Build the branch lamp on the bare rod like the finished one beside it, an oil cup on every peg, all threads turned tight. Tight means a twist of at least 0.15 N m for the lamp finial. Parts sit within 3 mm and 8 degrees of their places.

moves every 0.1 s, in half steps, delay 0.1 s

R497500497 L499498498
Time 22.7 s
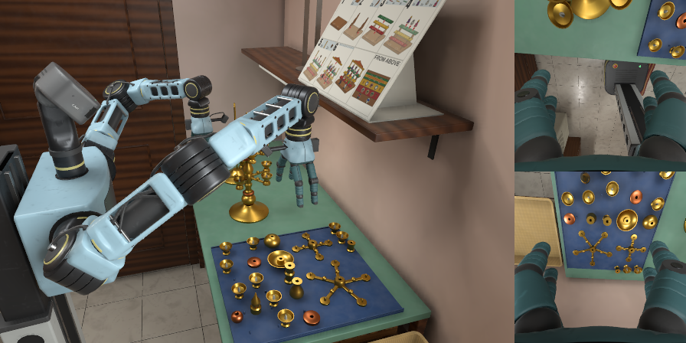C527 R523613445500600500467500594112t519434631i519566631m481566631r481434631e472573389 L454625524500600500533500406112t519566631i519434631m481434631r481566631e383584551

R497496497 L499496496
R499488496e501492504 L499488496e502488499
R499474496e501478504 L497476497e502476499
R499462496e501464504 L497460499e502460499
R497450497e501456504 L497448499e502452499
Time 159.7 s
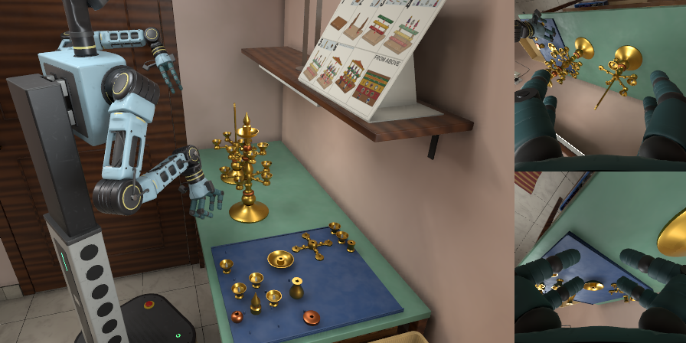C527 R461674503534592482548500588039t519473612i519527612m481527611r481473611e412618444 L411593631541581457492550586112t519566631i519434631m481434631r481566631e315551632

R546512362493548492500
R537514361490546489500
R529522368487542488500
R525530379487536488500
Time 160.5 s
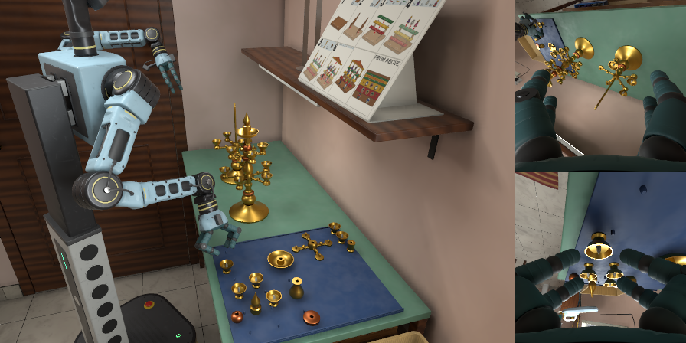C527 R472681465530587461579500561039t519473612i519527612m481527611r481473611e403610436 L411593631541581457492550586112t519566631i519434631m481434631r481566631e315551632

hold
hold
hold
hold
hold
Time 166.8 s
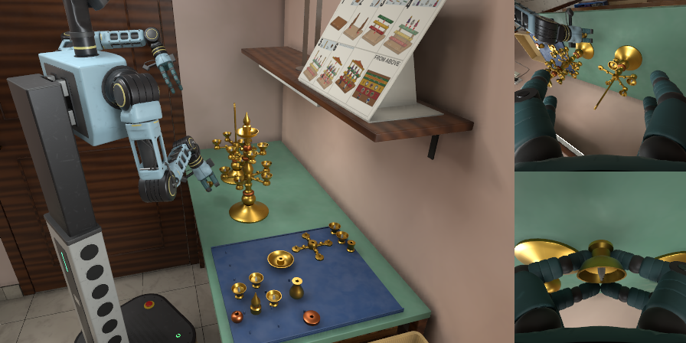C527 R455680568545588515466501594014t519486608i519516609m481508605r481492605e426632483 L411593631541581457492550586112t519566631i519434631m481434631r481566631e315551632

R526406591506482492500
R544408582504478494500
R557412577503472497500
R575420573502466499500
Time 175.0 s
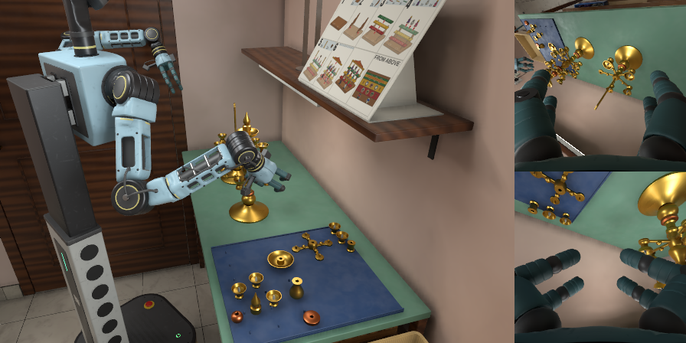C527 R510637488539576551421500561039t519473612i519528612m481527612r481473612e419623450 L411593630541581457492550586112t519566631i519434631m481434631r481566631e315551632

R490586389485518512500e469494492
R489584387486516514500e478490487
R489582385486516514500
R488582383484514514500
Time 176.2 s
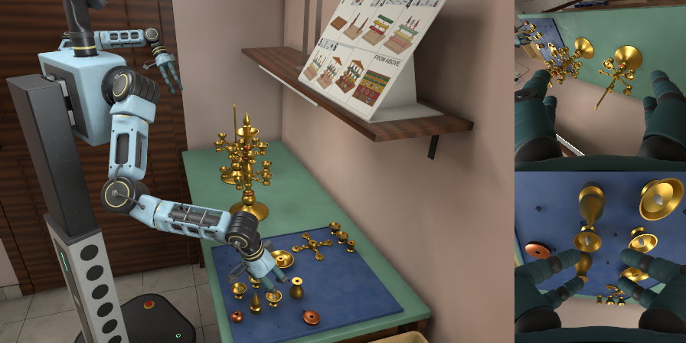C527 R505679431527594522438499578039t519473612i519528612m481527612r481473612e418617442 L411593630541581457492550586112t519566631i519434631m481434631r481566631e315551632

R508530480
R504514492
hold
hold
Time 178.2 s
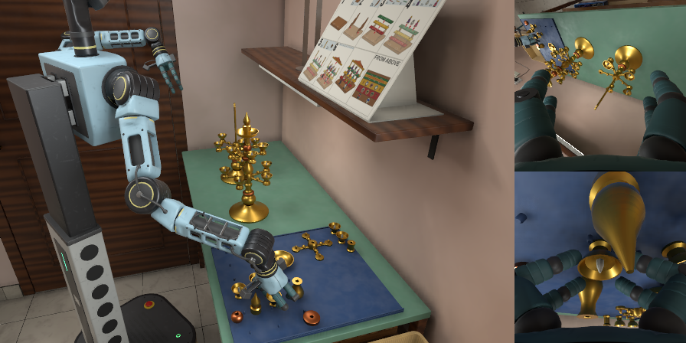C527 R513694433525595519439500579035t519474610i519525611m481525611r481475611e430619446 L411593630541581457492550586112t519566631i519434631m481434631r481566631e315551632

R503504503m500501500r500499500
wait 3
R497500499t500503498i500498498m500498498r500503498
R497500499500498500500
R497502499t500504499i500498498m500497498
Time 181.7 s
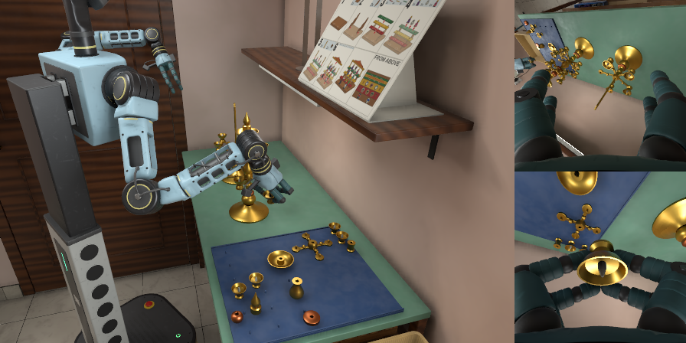C527 R513642486533589531431501572015t519486609i519517609m481509606r481492605e427622450 L411593631541581457492550586112t519566631i519434631m481434631r481566631e315551632

R496410608518480485500e548504527
R495406606520480484500
R493404606522478484500
R493404605524478483500
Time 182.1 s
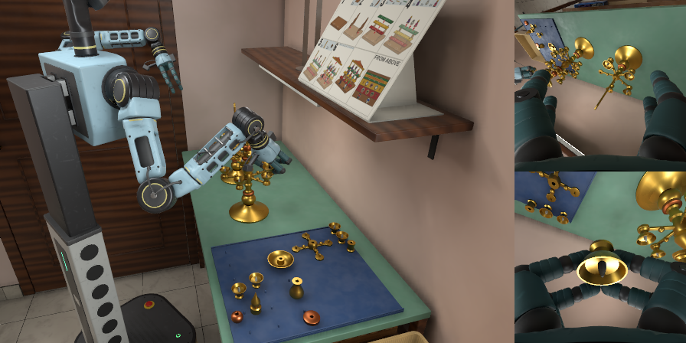C527 R513627505537582543424501565015t519486609i519517609m481509606r481492605e435623454 L411593630541581457492550586112t519566631i519434631m481434631r481566631e315551632

R492404603524476485500
R490404603526476484500
R488404604526476484500e560494549
R485406605526476484500e556494554
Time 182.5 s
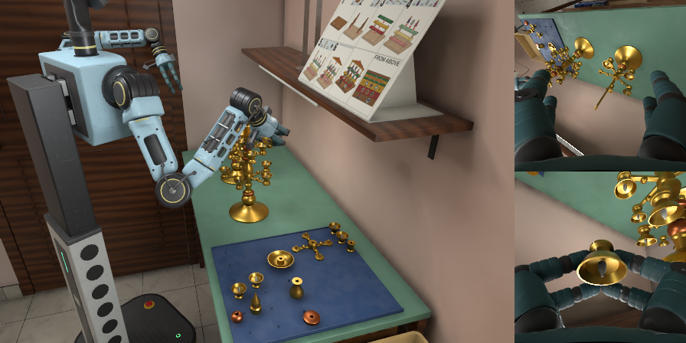C527 R512611523538573558416500555015t519486609i519517609m481509606r481492605e445622459 L411593631541581457492550586112t519566631i519434631m481434631r481566631e315551632

R479410607527478486500
R471418610526482489500
R465430615522488490500
R451450619514494493500e536492564
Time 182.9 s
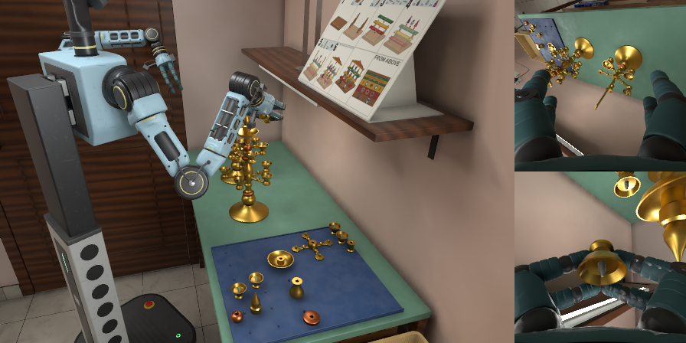C527 R509595542535560572410500544015t519486609i519517609m481509606r481492605e454620468 L411593631541581457492550586112t519566631i519434631m481434631r481566631e315551632

R442472623508502497500e527494571
R433502622501512502500e516498575
R429528617493518505500e507500578
R428554608486522507500e497502582
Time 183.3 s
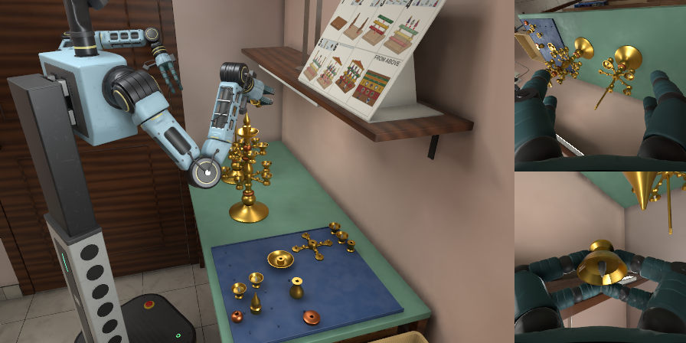C527 R501590563537556574410500544015t519486609i519517609m481509606r481492605e460619479 L411593630541581457492550586112t519566631i519434631m481434631r481566631e315551632

R432570601481524511500e491502586
R440586594476524515500e482502585
R447598585473522518500
R459612574469518522500
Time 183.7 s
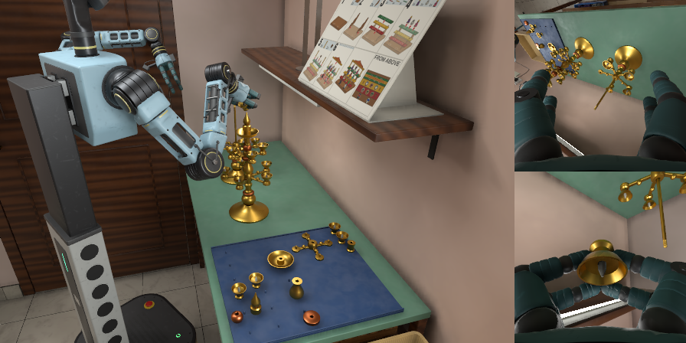C527 R490601581543565563417500556015t519486609i519517609m481509606r481492605e458619493 L411593631541581457492550586112t519566631i519434631m481434631r481566631e315551632

R469620562468514524500
R480628550467510527500
R490632542466506529500
R496636537466504529500
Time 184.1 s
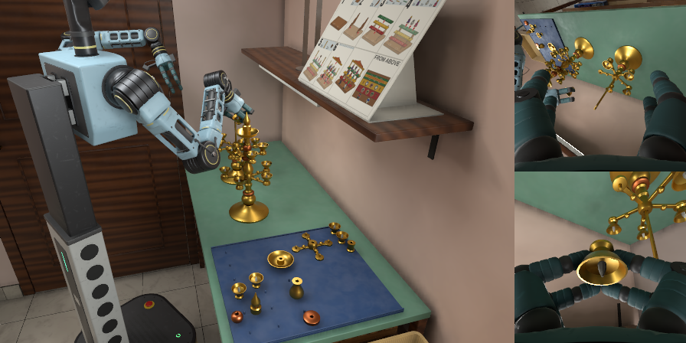C527 R484621592538581545423500564015t519486609i519517609m481509606r481492605e455619504 L411593631541581457492550586112t519566631i519434631m481434631r481566631e315551632

R501634538468502529500
R499620539474500522500
R500598540481498518500
R497570533489498510500
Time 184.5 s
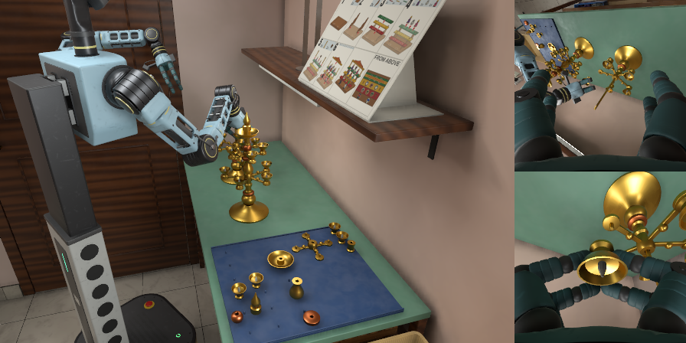C527 R484644599524593528425500566015t519486609i519517609m481509606r481492605e452617513 L411593631541581457492550586112t519566631i519434631m481434631r481566631e315551632

R497548522
R497526510
hold
Rt500503498i500493496r500499501
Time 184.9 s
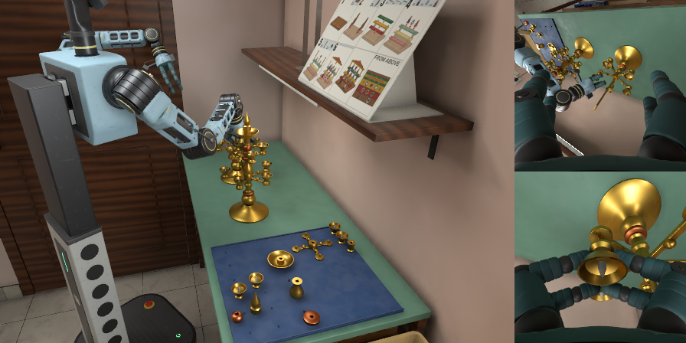C527 R483654604520595523424500565015t519486609i519517609m481509606r481492605e451614518 L411593631541581457492550586112t519566631i519434631m481434631r481566631e315551632

Rt500502499i500496498m500502502r500497502
Rm500503502
hold
hold
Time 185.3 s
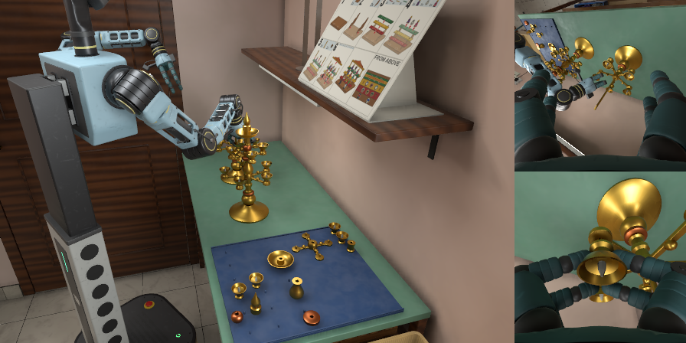C527 R483654604520595523424500565016t519485609i519518610m481510607r481491607e451614518 L411593631541581457492550586112t519566631i519434631m481434631r481566631e315551632

hold
R502498495
hold
hold
hold
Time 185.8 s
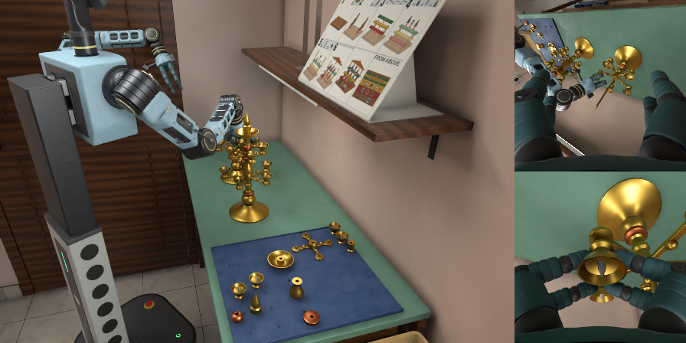C527 R483654604520595523424500565016t519485609i519518610m481511608r481490607e451614518 L411593631541581457492550586112t519566631i519434631m481434631r481566631e315551632

hold
R501502497
R501506496
R501510496
R501514496
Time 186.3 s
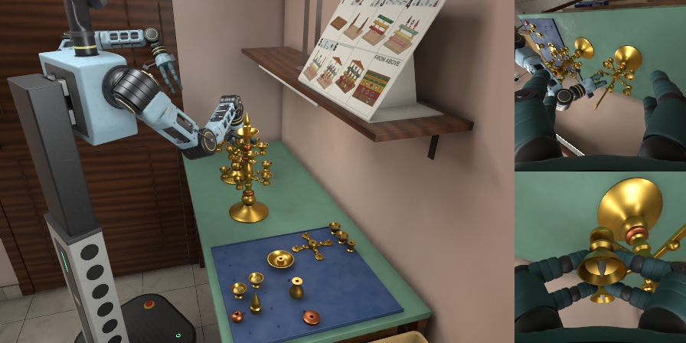C527 R484655604520595523424500565016t519485609i519518610m481511608r481490607e451614518 L411593631541581457492550586112t519566631i519434631m481434631r481566631e315551632

R501514496
R499512498
R499508498
hold
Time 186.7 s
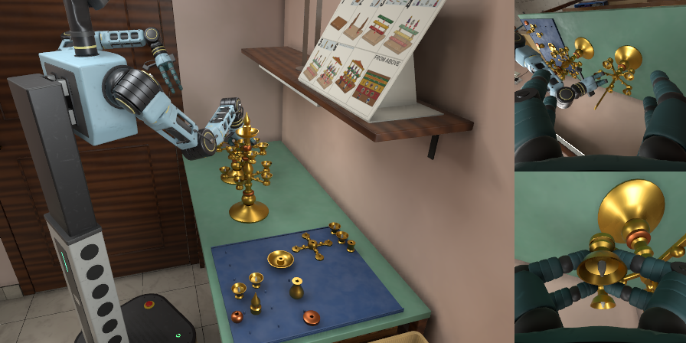C527 R484657604520595523424500565016t519485609i519518610m481511608r481490607e451615518 L411593631541581457492550586112t519566631i519434631m481434631r481566631e315551632

hold
hold
R499498496500498500500t500502499i500497498
R499498496500496500500t500501500i500499500
R499498496500494500500t500499500i500501500m500501500r500499500
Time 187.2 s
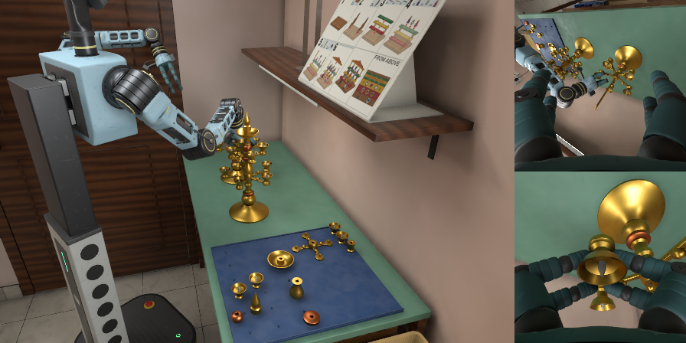C527 R484658604520595523424500565016t519485609i519518610m481511608r481490607e451615518 L411593631541581457492550586112t519566631i519434631m481434631r481566631e315551632

R499498498500494500500t500497500i500503500m500504500r500497500
R499498498500494500500t500494499i500505499m500506500r500494500
R499498496500494500500t500486502i500513504m500514504r500485504
R493494487t500489502i500511504m500513504r500486504
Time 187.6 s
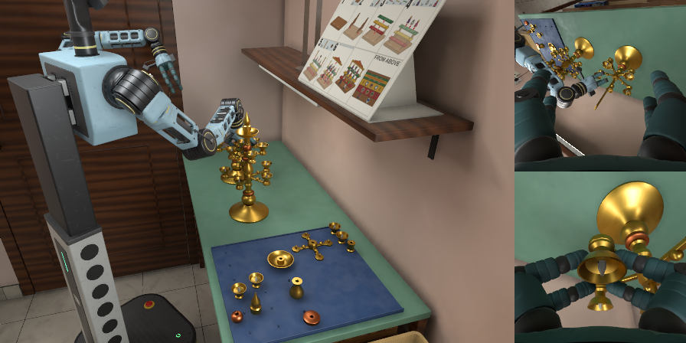C527 R483658604519595524421500562024t519481609i519521610m481515608r481486607e451614518 L411593631541581457492550586112t519566631i519434631m481434631r481566631e315551632

R485490476i500505502
R474482463t500499501r500494502e488524472
R466474453
R462466448i500499499
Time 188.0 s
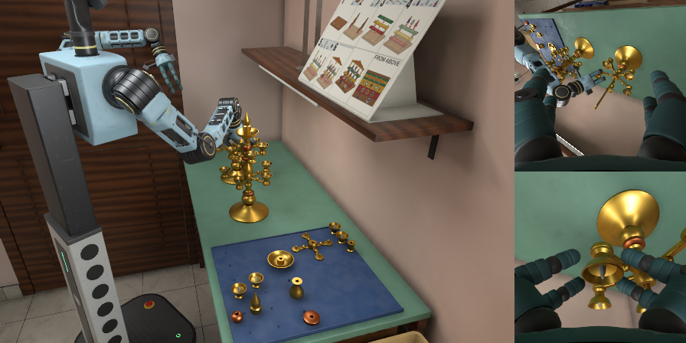C527 R481656601519595524421500561040t519473611i519529613m481526611r481474611e451617515 L411593631541581457492550586112t519566631i519434631m481434631r481566631e315551632

R462462448
R464460453
R469464460
R480474473
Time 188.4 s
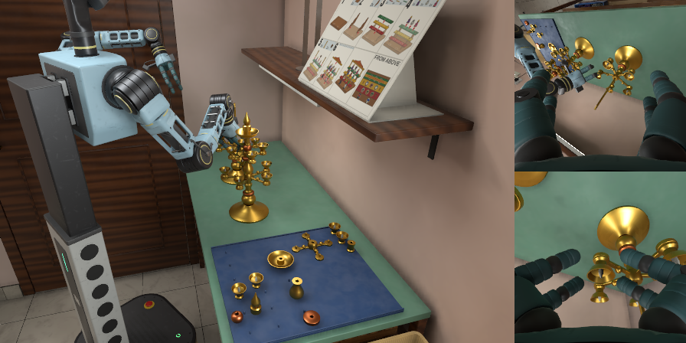C527 R475650593519595525421500561039t519473612i519528612m481527612r481473612e449621508 L411593631541581457492550586112t519566631i519434631m481434631r481566631e315551632

R490486484
hold
hold
hold
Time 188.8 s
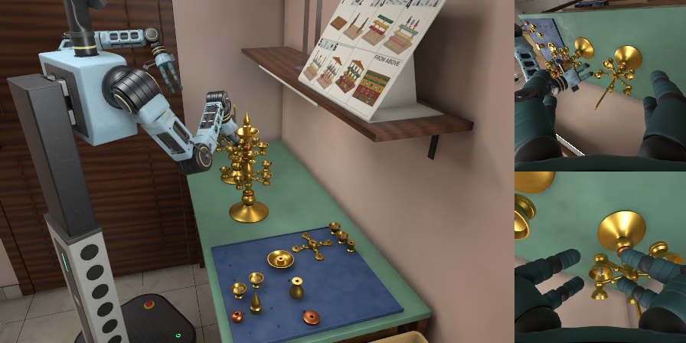C527 R472647590519595524421500561039t519473612i519528612m481527612r481473612e448622506 L411593631541581457492550586112t519566631i519434631m481434631r481566631e315551632

Rr500499500
Rt500495506i500505506m500505506r500495506
Rt500483515i500517515m500518515r500483515
Rt500470519i500530519m500531519r500470519
Rt500467513i500530515m500530515r500470515
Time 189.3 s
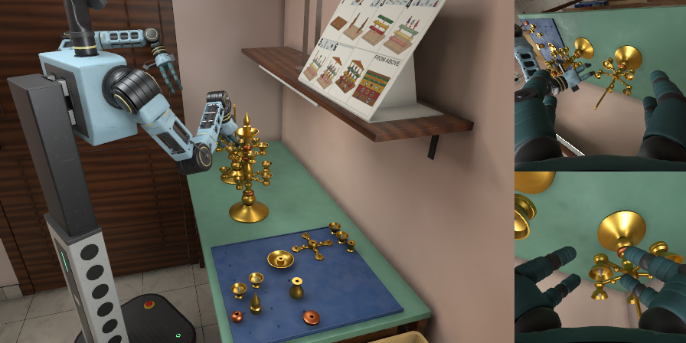C527 R472647590519595524421500561057t519463622i519536621m481536621r481464621e448622506 L411593631541581457492550586112t519566631i519434631m481434631r481566631e315551632

Rt500478505i500520507
Rt500489500i500514501m500514501r500486501
hold
hold
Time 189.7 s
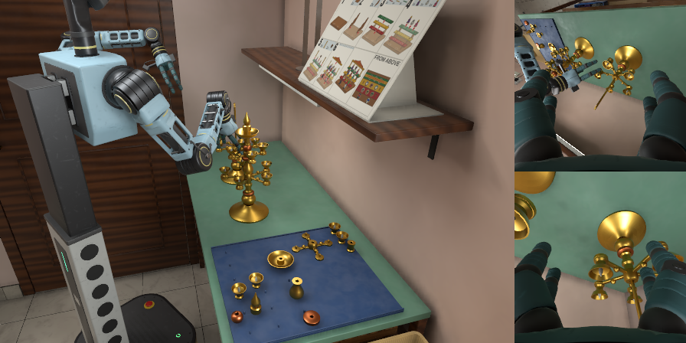C527 R472647590519595524421500561112t519435631i519563631m481563631r481437632e448622506 L411593631541581457492550586112t519566631i519434631m481434631r481566631e315551632

R480496490505502496500t500506500i500494500m500494500r500506500
R455494482508504493500t500513500i500488500m500487500r500512500
R423500468515508488500r500512500
R404512456517512488500t500512500i500489500m500489500r500511500
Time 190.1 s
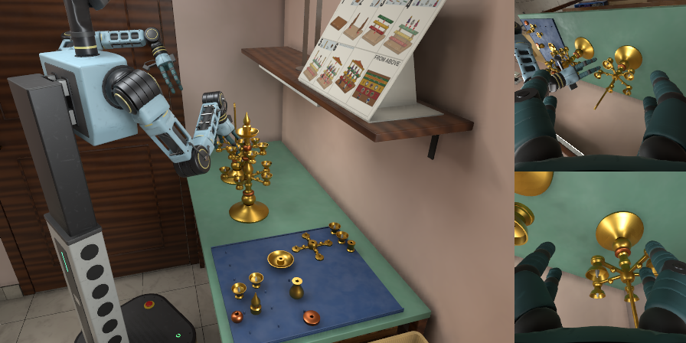C527 R468647589521594527421500562099t519443631i519558632m481558631r481442632e447623504 L411593631541581457492550586112t519566631i519434631m481434631r481566631e315551632

R401530438514518491500t500512500i500489500m500489500r500511500
R410544422505522496500t500512500i500489500m500488500r500511500
R430556406497526503500t500512500i500489500m500489500r500511500
R446564396489530510500t500512500i500489500m500489500r500511500
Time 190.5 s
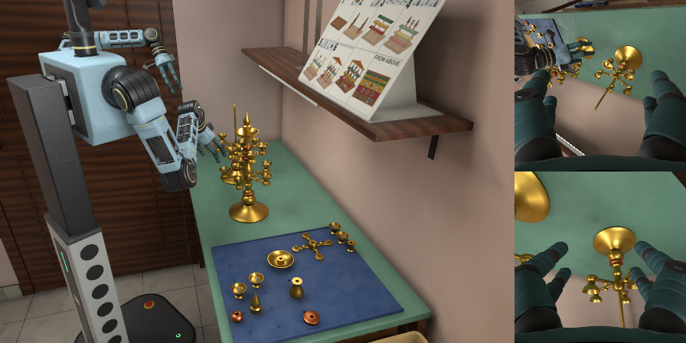C527 R454650581529591531427500569077t519455631i519548632m481547631r481453631e438629492 L411593631541581457492550586112t519566631i519434631m481434631r481566631e315551632

R464566388486532515500t500512500i500489500m500489500r500511500e453508417
R478564380486534520500t500505500i500489500m500488500r500511500
R492558376486536520500t500505500i500490500m500495500r500505500
R503552372486540520500t500503500i500495500m500495500r500505500
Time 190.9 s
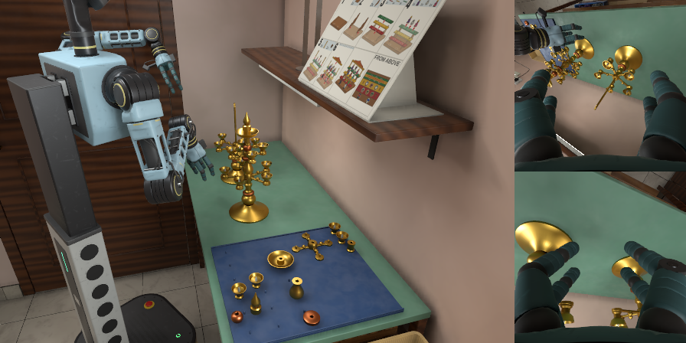C527 R446663560526595519443499582050t519468631i519534632m481533631r481466632e430631477 L411593631541581457492550586112t519566631i519434631m481434631r481566631e315551632

R516544371488542519500t500502499i500498499r500502499
R527538369491544516500t500505499i500493498m500491498r500509498
R541530371494544513500t500502499i500496499m500497499r500503499
R550524372495544510500t500505500i500492499m500493499r500507499e475460411
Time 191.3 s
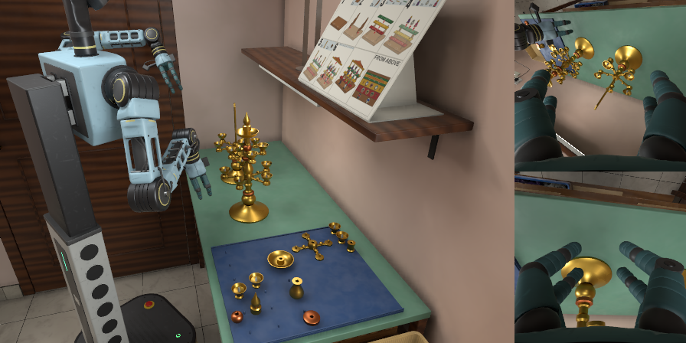C527 R448670538518598508465499594040t519472630i519528631m481528631r481471631e425628461 L411593631541581457492550586112t519566631i519434631m481434631r481566631e315551632

R559516375498544505500t500498501i500502501m500502501r500498501e473456418
R566510376498544501500t500498501r500498501e472456427
R575506382498544494500e473456437
R580502386499542490500m500502500
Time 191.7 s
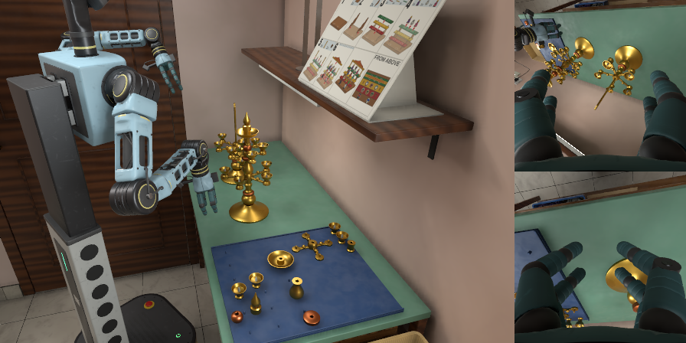C527 R458673516516599503490499599040t519472631i519528631m481528631r481472631e421620446 L411593631541581457492550586112t519566631i519434631m481434631r481566631e315551632

R586500391497542486500
R591498393498540482500
R595498398497538480500
R597496402496538476500
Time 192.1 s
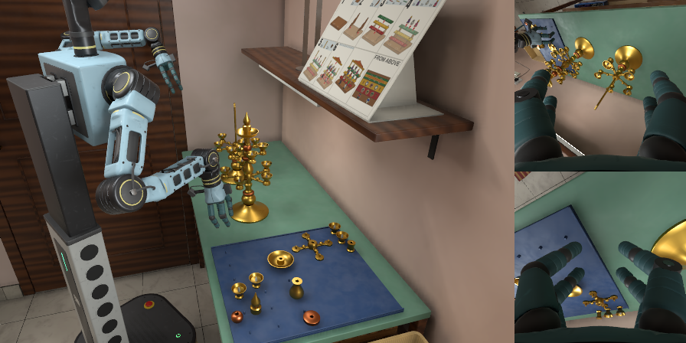C527 R472673498523597497514500599042t519471631i519529631m481529631r481471631e417613437 L411593631541581457492550586112t519566631i519434631m481434631r481566631e315551632

R599494403493536475500
R600492405490536472500
R599490403488536472500
R597486404487538471500
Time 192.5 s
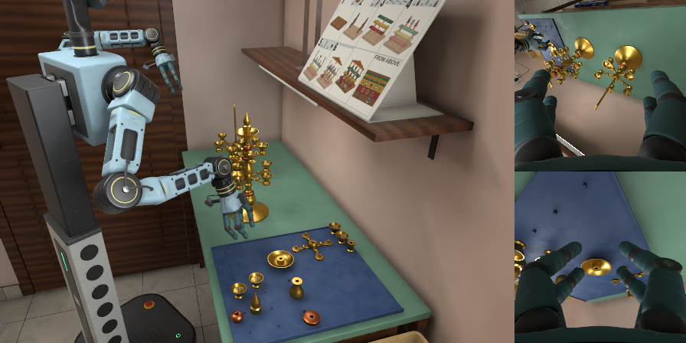C527 R489672481535593487535500594042t519471631i519529631m481529631r481471631e415611435 L411593631541581457492550586112t519566631i519434631m481434631r481566631e315551632

R595484402485538471500
R590480400485538471500
R584478398484538474500
R579478393483538476500
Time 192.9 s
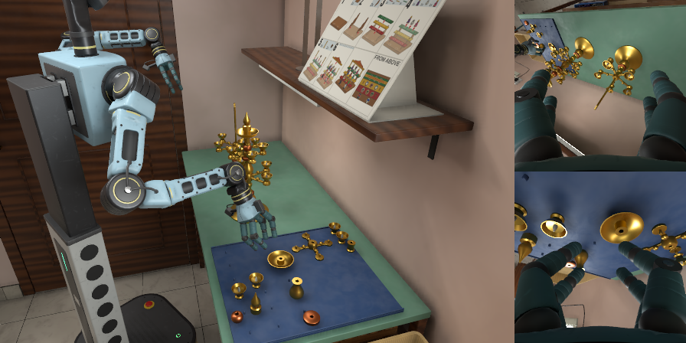C527 R505669464544585471554500584042t519471631i519529631m481529631r481471631e418612436 L411593630541581457492550586112t519566631i519434631m481434631r481566631e315551632

R573486395484536480500
R565498402486532486500
R551512422490522491500
R538520446494512494500
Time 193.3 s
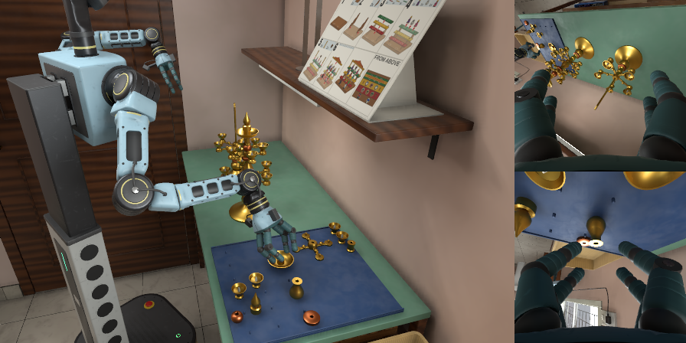C527 R517667446545577455570500571042t519471631i519529631m481529631r481471631e423614438 L411593630541581457492550586112t519566631i519434631m481434631r481566631e315551632

R522518471
R509510488499502498500
hold
R497500499
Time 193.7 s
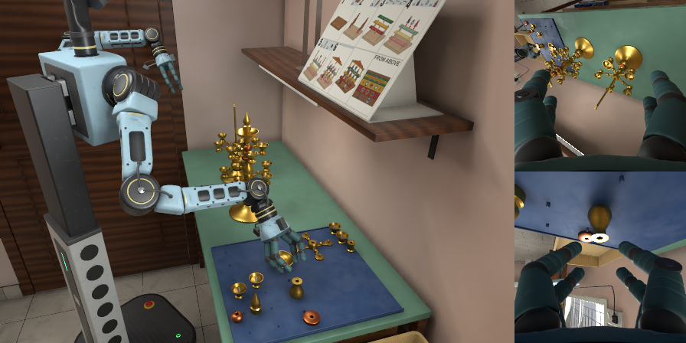C527 R521670441545575452573500569042t519471631i519529631m481529631r481471631e426615439 L411593630541581457492550586112t519566631i519434631m481434631r481566631e315551632

hold
hold
hold
R497500499
R496500501
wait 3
